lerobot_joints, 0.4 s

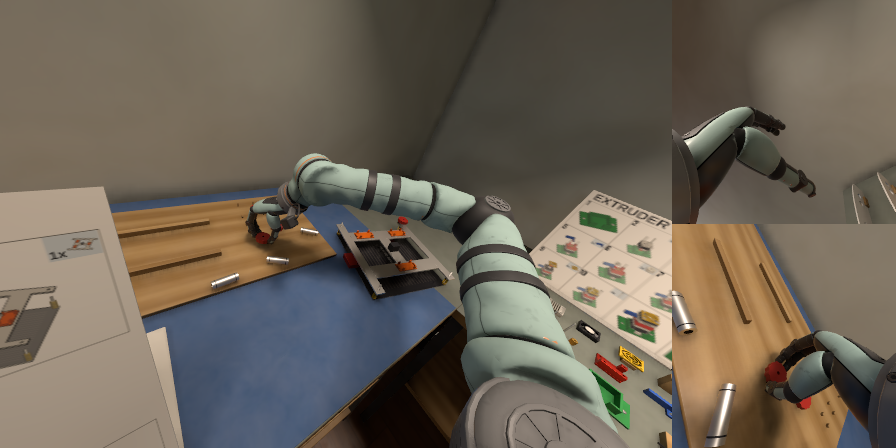R joints 96 86 -70 109 100 -62 43, 607 -252 34, 0 0 -100, 91 41 0, 25, tips 13 21 104, 20 59 105, 5 58 105. L joints 90 121 -37 113 84 -57 66, 556 429 355, 69 13 -71, -70 -12 -70, 79, tips 12 7 104, 18 -85 106, 3 -85 105. Torso joints 92. Base. Head -42 20. Camera 251 -62 377, 54 -63 -56, -63 -74 23
{"right_j1.pos": 96.1, "right_j2.pos": 86.1, "right_j3.pos": -70.2, "right_j4.pos": 108.7, "right_j5.pos": 99.7, "right_j6.pos": -61.7, "right_j7.pos": 43.4, "right_grip.pos": 31, "right_thumb_x.pos": 13.1, "right_thumb_y.pos": 20.8, "right_thumb_z.pos": 104.2, "right_index_x.pos": 20.0, "right_index_y.pos": 59.0, "right_index_z.pos": 104.9, "right_middle_x.pos": 5.4, "right_middle_y.pos": 57.8, "right_middle_z.pos": 105.4, "left_j1.pos": 90.1, "left_j2.pos": 121.5, "left_j3.pos": -37.2, "left_j4.pos": 113.1, "left_j5.pos": 84.1, "left_j6.pos": -57.0, "left_j7.pos": 66.5, "left_grip.pos": 98, "left_thumb_x.pos": 12.4, "left_thumb_y.pos": 6.6, "left_thumb_z.pos": 104.4, "left_index_x.pos": 17.8, "left_index_y.pos": -85.1, "left_index_z.pos": 105.6, "left_middle_x.pos": 3.5, "left_middle_y.pos": -85.5, "left_middle_z.pos": 105.3, "t1.pos": 92.3, "forward.pos": 0.0, "left.pos": 0.0, "turn_left.pos": 0.0, "pan.pos": -41.9, "tilt.pos": 20.0}

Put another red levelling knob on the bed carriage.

{"right_j1.pos": 100.5, "right_j2.pos": 90.5, "right_j3.pos": -67.0, "right_j4.pos": 106.4, "right_j5.pos": 111.3, "right_j6.pos": -68.8, "right_j7.pos": 38.2, "right_grip.pos": 13, "right_thumb_x.pos": 13.6, "right_thumb_y.pos": 28.6, "right_thumb_z.pos": 102.4, "right_index_x.pos": 19.6, "right_index_y.pos": 55.3, "right_index_z.pos": 104.3, "right_middle_x.pos": 5.3, "right_middle_y.pos": 53.6, "right_middle_z.pos": 103.3, "left_j1.pos": 90.1, "left_j2.pos": 121.5, "left_j3.pos": -37.1, "left_j4.pos": 113.1, "left_j5.pos": 84.1, "left_j6.pos": -57.1, "left_j7.pos": 66.5, "left_grip.pos": 98, "left_thumb_x.pos": 12.4, "left_thumb_y.pos": 6.7, "left_thumb_z.pos": 104.6, "left_index_x.pos": 17.7, "left_index_y.pos": -84.7, "left_index_z.pos": 105.4, "left_middle_x.pos": 3.5, "left_middle_y.pos": -84.8, "left_middle_z.pos": 105.5, "t1.pos": 92.3, "forward.pos": 0.0, "left.pos": 0.0, "turn_left.pos": 0.0, "pan.pos": -41.9, "tilt.pos": 20.0}
